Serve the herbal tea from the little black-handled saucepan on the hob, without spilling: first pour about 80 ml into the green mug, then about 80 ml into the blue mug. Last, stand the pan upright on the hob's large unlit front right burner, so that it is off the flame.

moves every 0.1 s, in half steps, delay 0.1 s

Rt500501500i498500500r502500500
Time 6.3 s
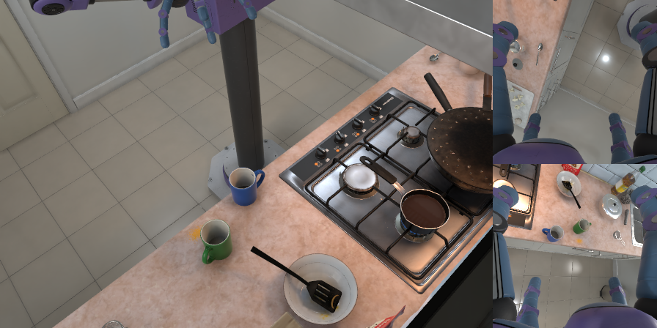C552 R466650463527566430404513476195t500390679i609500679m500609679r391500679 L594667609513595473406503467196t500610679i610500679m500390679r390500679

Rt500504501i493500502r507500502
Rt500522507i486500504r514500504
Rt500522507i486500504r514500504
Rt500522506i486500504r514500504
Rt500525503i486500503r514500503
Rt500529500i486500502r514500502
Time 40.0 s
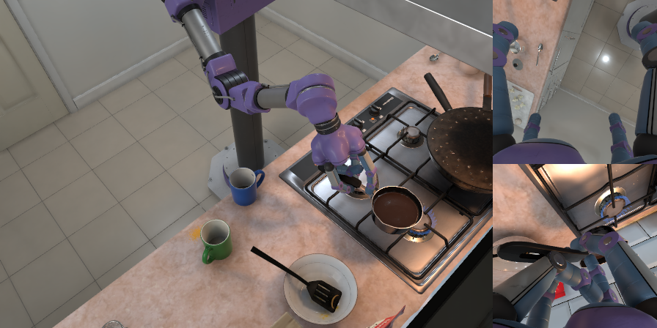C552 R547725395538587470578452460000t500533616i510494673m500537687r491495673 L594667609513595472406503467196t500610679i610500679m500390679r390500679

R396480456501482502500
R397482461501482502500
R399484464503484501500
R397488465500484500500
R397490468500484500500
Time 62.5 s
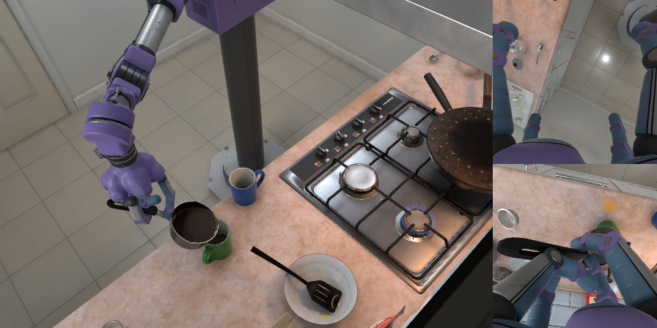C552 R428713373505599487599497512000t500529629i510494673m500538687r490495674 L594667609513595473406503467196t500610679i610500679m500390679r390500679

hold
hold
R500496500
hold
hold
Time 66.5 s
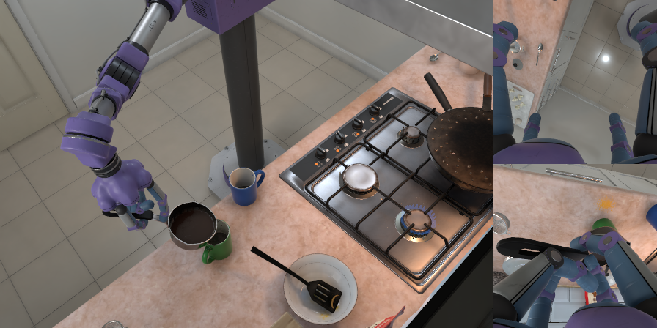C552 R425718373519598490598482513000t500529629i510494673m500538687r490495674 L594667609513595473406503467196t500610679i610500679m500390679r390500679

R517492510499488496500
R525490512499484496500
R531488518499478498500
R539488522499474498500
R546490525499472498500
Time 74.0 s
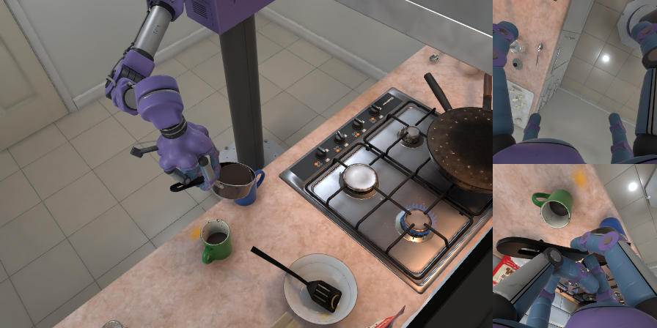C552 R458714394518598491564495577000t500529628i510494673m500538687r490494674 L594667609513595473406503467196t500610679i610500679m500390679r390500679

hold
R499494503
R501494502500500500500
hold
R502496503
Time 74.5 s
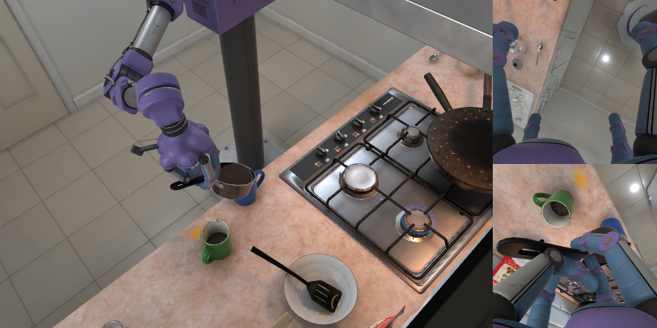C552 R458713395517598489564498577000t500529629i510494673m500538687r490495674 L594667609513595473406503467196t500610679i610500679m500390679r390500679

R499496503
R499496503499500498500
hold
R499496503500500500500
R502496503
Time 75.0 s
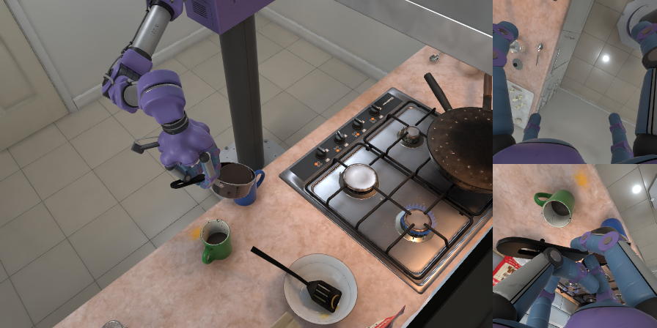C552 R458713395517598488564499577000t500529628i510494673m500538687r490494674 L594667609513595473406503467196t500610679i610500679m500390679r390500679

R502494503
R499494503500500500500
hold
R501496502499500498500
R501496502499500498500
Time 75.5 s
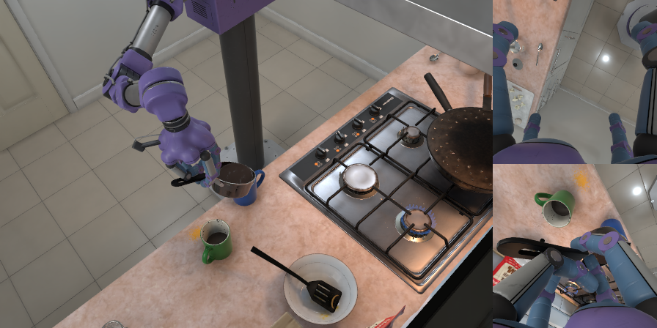C552 R458712395516598487564500577000t500529629i510494673m500538687r490495674 L594667609513595473406503467196t500610679i610500679m500390679r390500679

R499496503
R502496503
R502496503500500500500
hold
R499496503
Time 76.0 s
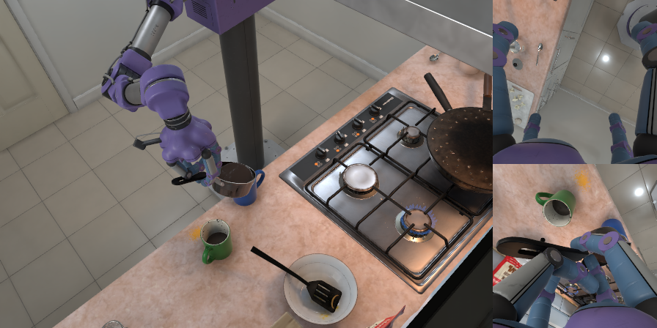C552 R458712396515598485564502577000t500529628i510494673m500538687r490494674 L594667609513595473406503467196t500610679i610500679m500390679r390500679

R499496503499500498500
hold
R501494502
R501494502502500499500
R501496502500500500500
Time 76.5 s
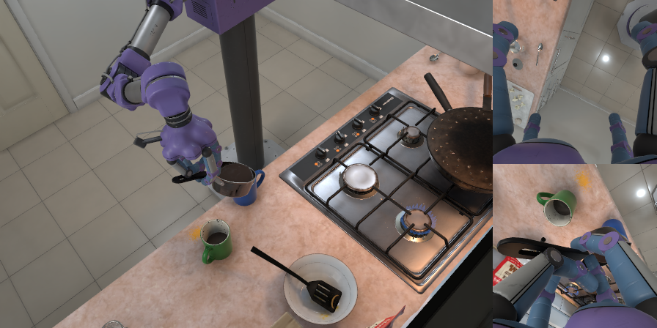C552 R459711396515598484564503577000t500528629i510494673m500538687r489495674 L594667609513595473406503467196t500610679i610500679m500390679r390500679

R499496503
R502496503
R502496503500500500500
hold
R499496503
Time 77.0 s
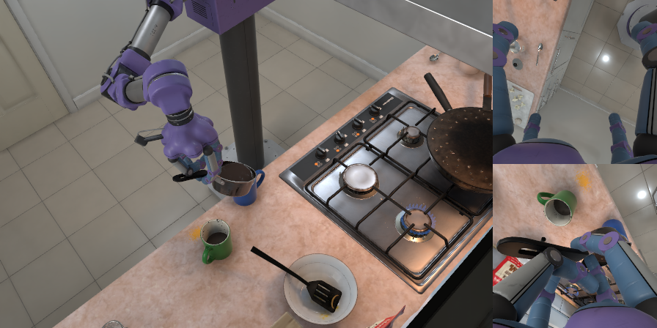C552 R459711397513597482564505577000t500529628i510494673m500538687r489495674 L594667609513595473406503467196t500610679i610500679m500390679r390500679

hold
hold
hold
hold
R500498500499500498500
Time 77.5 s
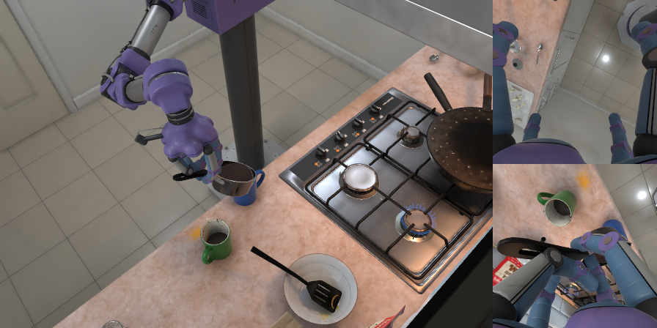C552 R459711397513597482564505577000t500529629i510494673m500538687r490495674 L594667609513595473406503467196t500610679i610500679m500390679r390500679

hold
hold
R501496502
R499494503
R499494503500500500500
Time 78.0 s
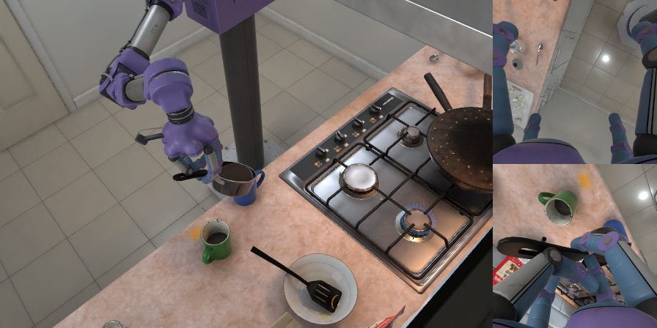C552 R459710397513597481564506577000t500529628i510494673m500538687r489495674 L594667609513595473406503467196t500610679i610500679m500390679r390500679

R499496503500502500500
R501496502500502500500
R501496502
R501496502500500500500
R502496503
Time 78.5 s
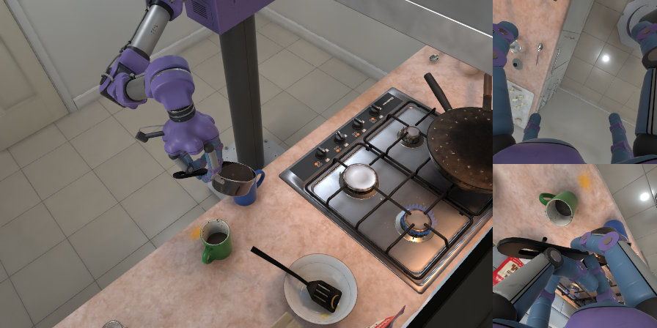C552 R459710397512597480565508576000t500529629i510494673m500538687r490495674 L594667609513595473406503467196t500610679i610500679m500390679r390500679

R502496503499500498500
R501496502499500498500
R499496503
R499496503500500500500
R499496503
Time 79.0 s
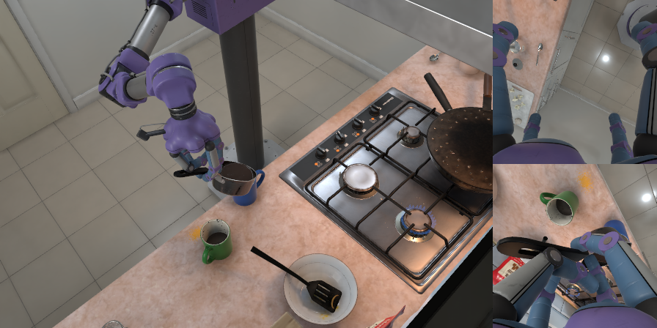C552 R459710398511597478565509576000t500529628i510494673m500538687r489495674 L594667609513595473406503467196t500610679i610500679m500390679r390500679

R501496502500500500500
R501496502
R502496503499500498500
R501496504497500499500
hold
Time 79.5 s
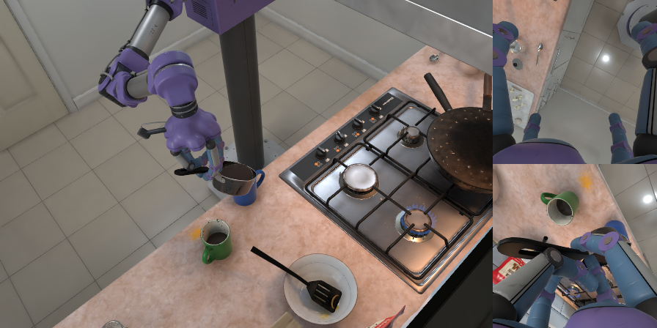C552 R460709399511597476565512576000t500528629i510494673m500538687r490495674 L594667609513595473406503467196t500610679i610500679m500390679r390500679

R501496502
R501496502500500500500
hold
R502496503
R501496502500500500500
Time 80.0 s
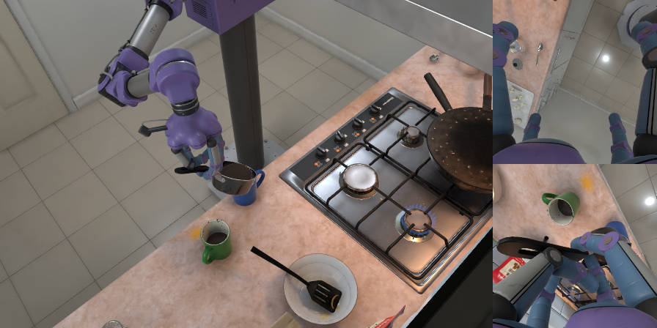C552 R460709399510596475564513575000t500529628i510494673m500538687r489495674 L594667609513595473406503467196t500610679i610500679m500390679r390500679

R499494503
R499496503499500498500
R501496504499500498500
hold
R502496503500500500500
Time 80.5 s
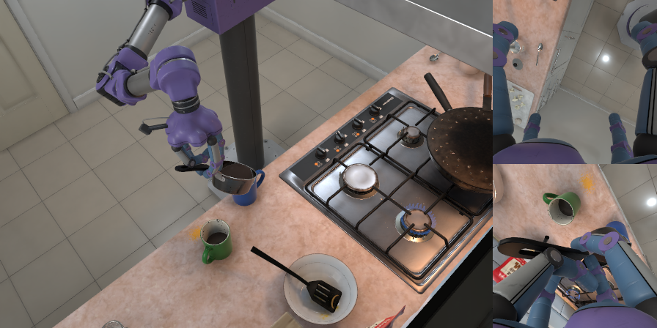C552 R460708399509596474564514575000t500528629i510495673m500539687r489495674 L594667609513595473406503467196t500610679i610500679m500390679r390500679

hold
R501496502500500500500
R501496502500500500500
R502496503
R502496503499500498500
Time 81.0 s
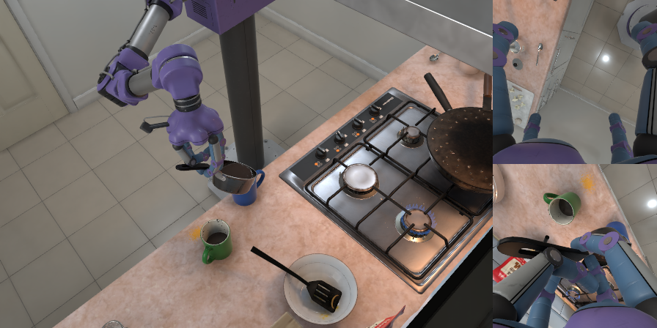C552 R460708400508596473564516575000t500529628i510495673m500539687r489495674 L594667609513595473406503467196t500610679i610500679m500390679r390500679

R501496502497500499500
R499496503
R501498504500500500500
R501496502
R501496502
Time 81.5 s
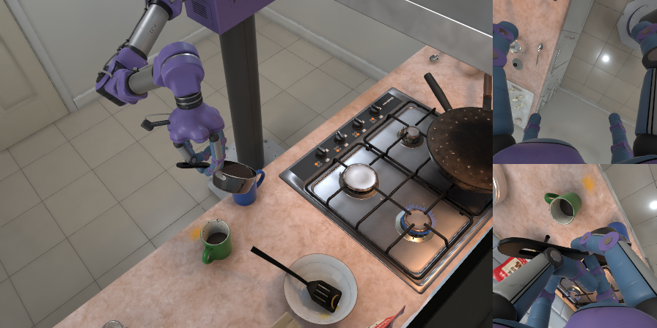C552 R461708400507595471564518575000t500528629i510495673m500539687r489495674 L594667609513595473406503467196t500610679i610500679m500390679r390500679

hold
hold
hold
hold
R500498500500500500500
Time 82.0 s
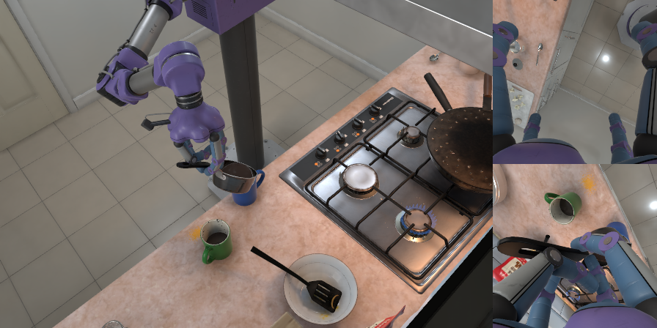C552 R461707401508595471564517575000t500529628i510495673m500539687r489495674 L594667609513595473406503467196t500610679i610500679m500390679r390500679

hold
hold
hold
hold
hold
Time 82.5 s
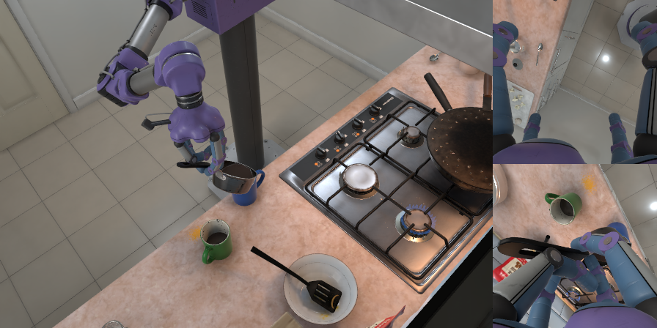C552 R461708400507595471564518575000t500528629i510495673m500539687r489495674 L594667609513595473406503467196t500610679i610500679m500390679r390500679

hold
hold
hold
hold
hold
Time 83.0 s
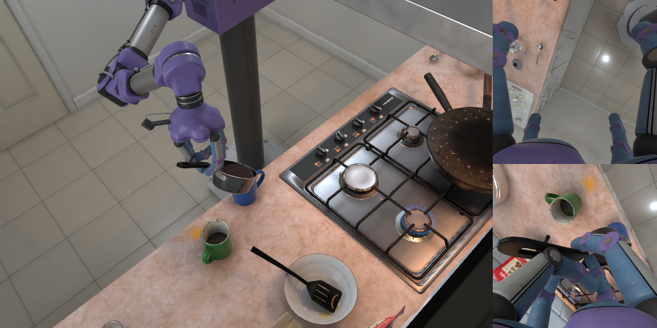C552 R461708400507595471564518575000t500529628i510495673m500539687r489495674 L594667609513595473406503467196t500610679i610500679m500390679r390500679

hold
hold
hold
hold
R499500498502500496500
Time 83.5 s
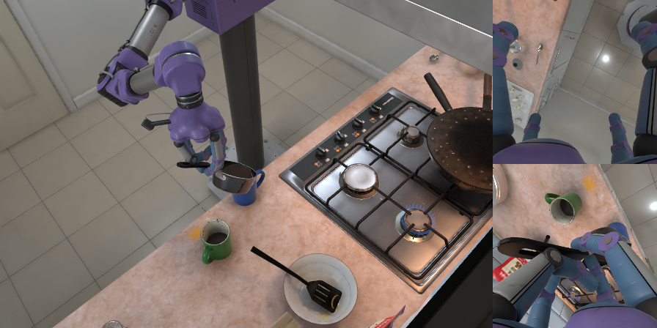C552 R461708400507595471564518575000t500528629i510495673m500539687r489495674 L594667609513595473406503467196t500610679i610500679m500390679r390500679

R498500497504500495500
R494502492507498496500
R495504489508498494500
R494508487512498492500
R491508487512500492500
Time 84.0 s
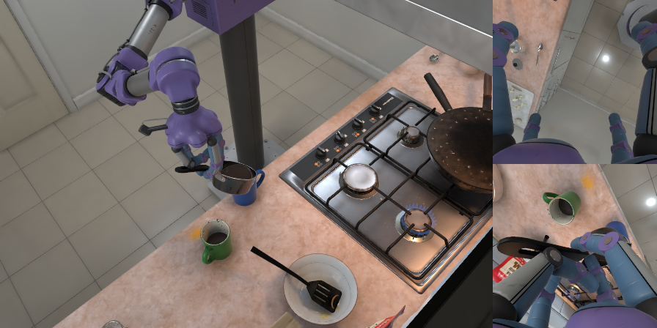C552 R460709398511597476564511576000t500529628i510495673m500539687r489495674 L594667609513595473406503467196t500610679i610500679m500390679r390500679

R492508488512500492500
R495508489510500493500
R496506491507500496500
R497502495505500497500
R501500502504502495500
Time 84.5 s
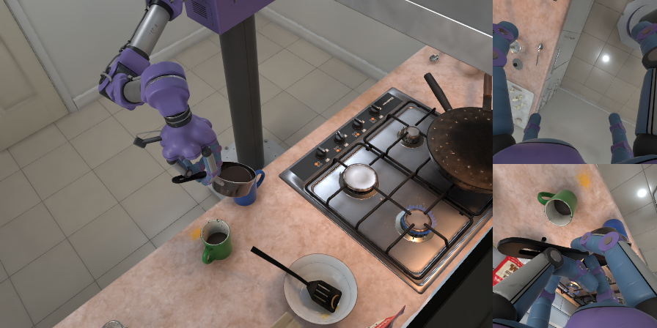C552 R458711396515597483564503577000t500528629i510495673m500539687r489495674 L594667609513595473406503467196t500610679i610500679m500390679r390500679

R507500507504506495500
R516502513506512494500
R523502520507516493500
R531504528509522492500
R538506532511526491500
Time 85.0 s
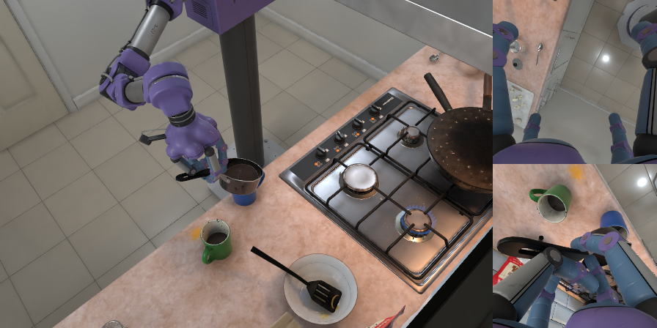C552 R463712400518597485573497569000t500529628i510494673m500539687r489495674 L594667609513595473406503467196t500610679i610500679m500390679r390500679

R547510534513528487500
R552514535513528487500
R557518534513528487500
R562520535513528487500
R568520534512530485500
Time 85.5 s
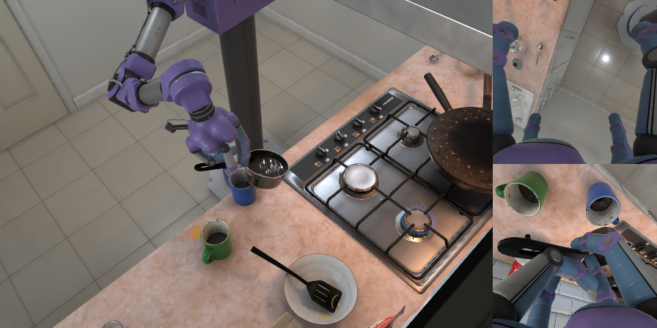C552 R477717409525596489587483547000t500528629i510495673m500539687r489495674 L594667609513595473406503467196t500610679i610500679m500390679r390500679

R573518533512530485500
R576514531510528483500
R579510531509528482500
R580508533509528482500
R583508534508526483500
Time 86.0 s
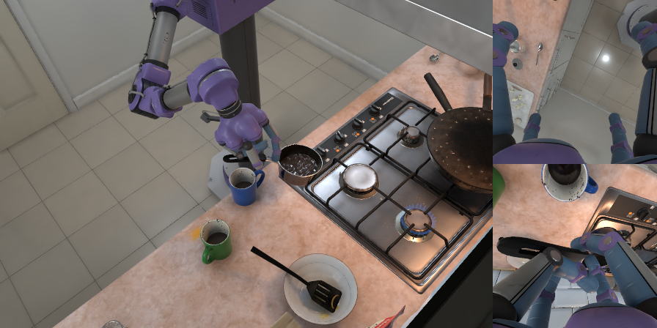C552 R497721417534593489593468521000t500529628i510494673m500538687r489495674 L594667609513595473406503467196t500610679i610500679m500390679r390500679

R584512535506526484500
R585516537506528484500
R586524539504530485500
R587530543503532486500
R582534546501532487500
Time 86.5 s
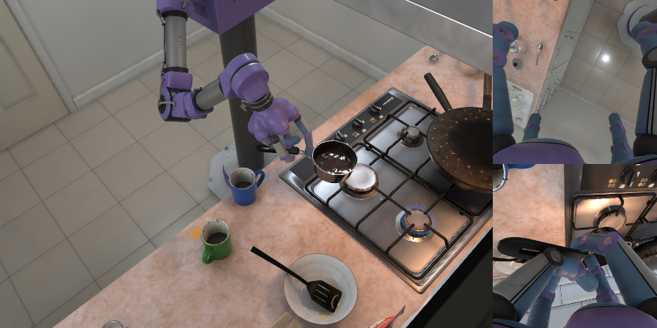C552 R520727426541590483590458495000t500528629i510495673m500539687r489495674 L594667609513595473406503467196t500610679i610500679m500390679r390500679

R575536551502534489500
R567536554502534492500
R560532554501534494500
R548526550499532496500
R537520545501530497500
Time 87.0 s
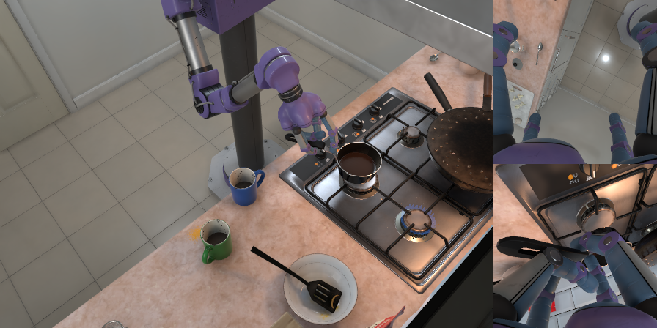C552 R537736439539588473582454468000t500529629i510494673m500538687r489495674 L594667609513595473406504467196t500610679i610500679m500390679r390500679

R524514537501526497500
R516508528499522498500
R509504518500516500500
R506502513500510500500
hold
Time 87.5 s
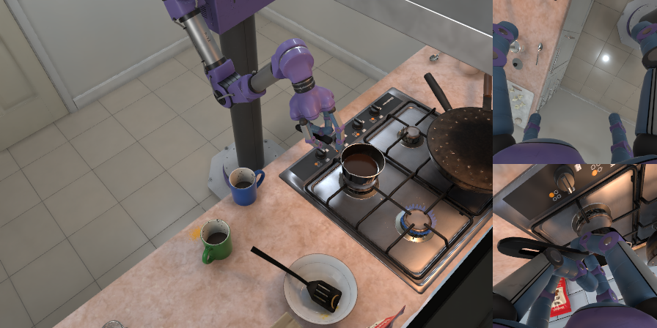C552 R541739445533589467576455453000t500528630i510495673m500539687r489495674 L594667609513595473406503467196t500610679i610500679m500390679r390500679

hold
R500498500
R500498500498500497500
hold
hold
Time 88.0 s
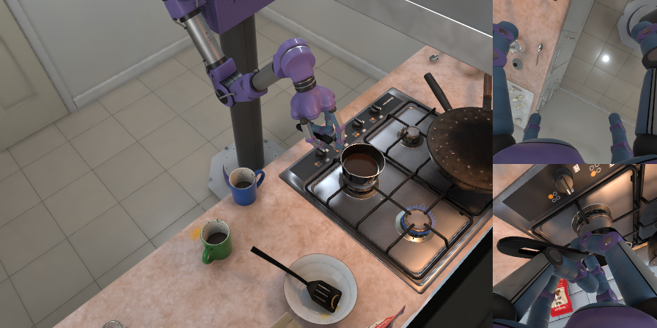C552 R541739445533588467575454453000t500529629i510494673m500538687r489495674 L594667609513595473406503467196t500610679i610500679m500390679r390500679

hold
Rm500511501
Rm500515502
Rt500499501m500515502
Rt500501499m500515502
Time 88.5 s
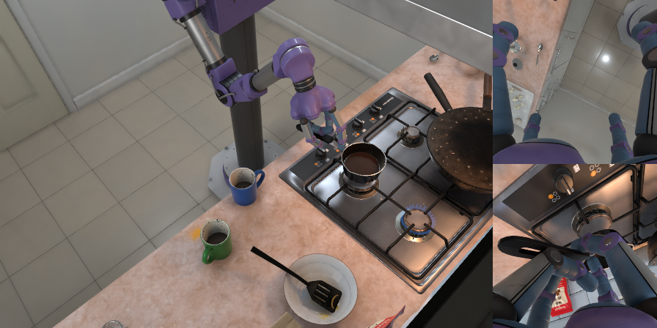C552 R541739445533588467575454453001t500528630i509496673m500549689r490497673 L594667609513595473406503467196t500610679i610500679m500390679r390500679

R500496500497502499500t500502497i490503493m500515501r509503494
Rt500502496m500515500r509502494
Rt500502496m500515500
R498498501t500502497m500515499
hold
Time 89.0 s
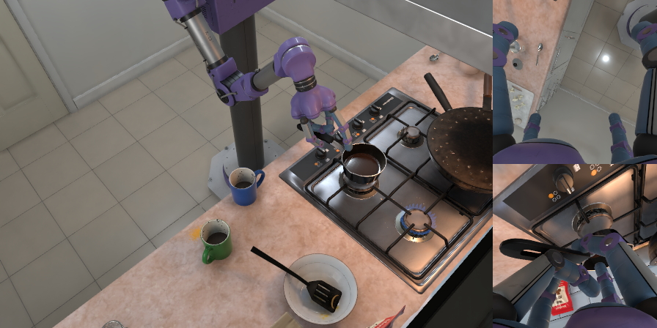C552 R541739445532588466575454452020t500533623i509497673m500573690r490498673 L594667609513595473406503467196t500610679i610500679m500390679r390500679

hold
hold
hold
hold
R500502500498498497500
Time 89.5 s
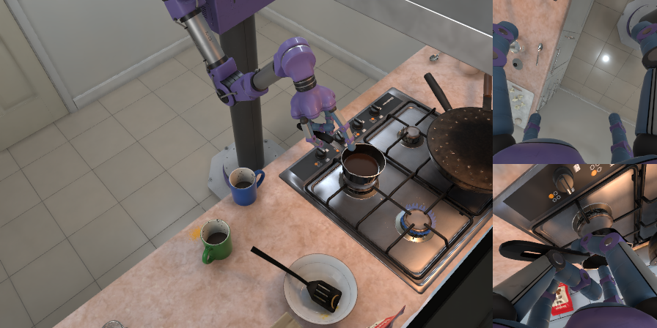C552 R541739445532588466575454452025t500534621i509497672m500579689r490497673 L594667609513595473406503467196t500610679i610500679m500390679r390500679

R499506498499496496500
R495510496499496496500
R494514494499494496500
R495516496499494496500
R497516495499494496500
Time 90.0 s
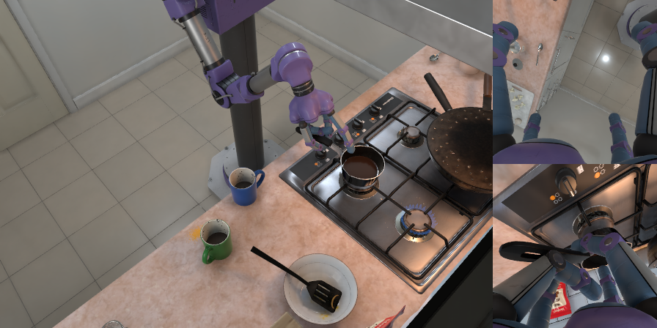C552 R540742445535588468576453455025t500534621i509497672m500579689r490497673 L594667609513595473406503467196t500610679i610500679m500390679r390500679

R495512496
R496508498501496497500
hold
hold
R500498500
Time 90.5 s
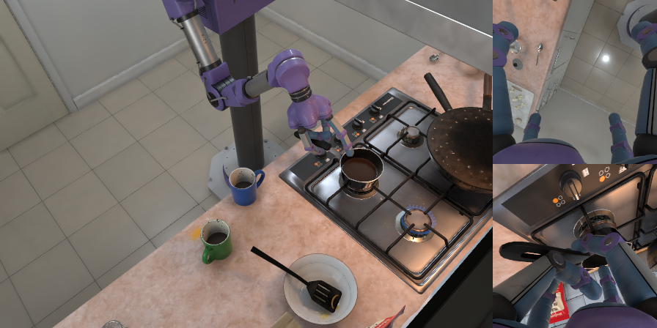C552 R540745444536588469577453457025t500534621i509497672m500579689r490497673 L594667609513595473406503467196t500610679i610500679m500390679r390500679

R500498500
hold
R500498500498500497500
R500500500
R498502501497500495500
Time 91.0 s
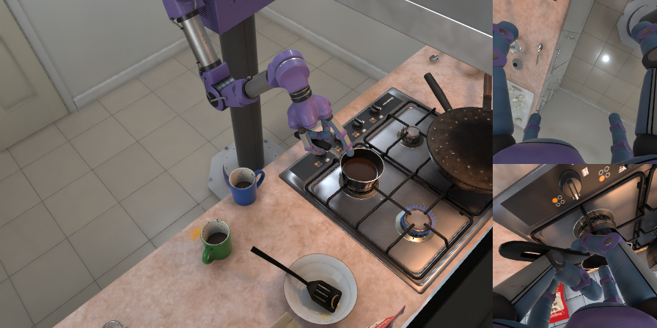C552 R540745444537588469577453458025t500534621i509497672m500579689r490497673 L594667609513595473406503467196t500610679i610500679m500390679r390500679

R498502501
R500502500
R500502500
R501502502500500500500
R499500503499500503500
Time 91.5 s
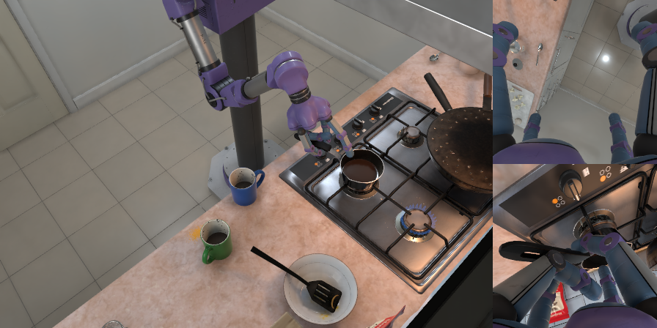C552 R540746444537587469577452458025t500534621i509497672m500579689r490497673 L594667609513595473406503467196t500610679i610500679m500390679r390500679

R500500500502500506500
R500500500504500509500
R499502498505500511500
R500502500505500511500m500515497
R500502500507500510500
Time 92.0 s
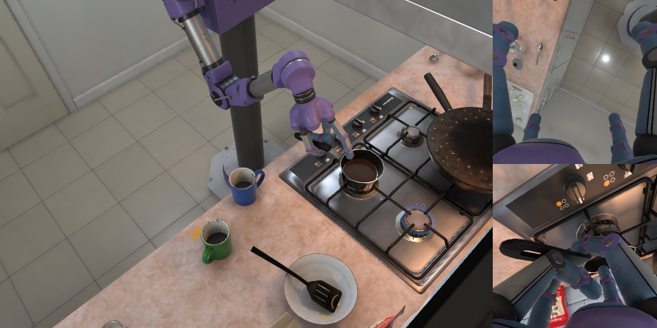C552 R539747444530591472581460456026t500533622i507498671m500579689r491498672 L594667609513595473406503467196t500610679i610500679m500390679r390500679

R500504500506500513500t500501497m500515497
R499504498505500511500t500502495m500514496
Rm500512497
Rm500510496
R500500500
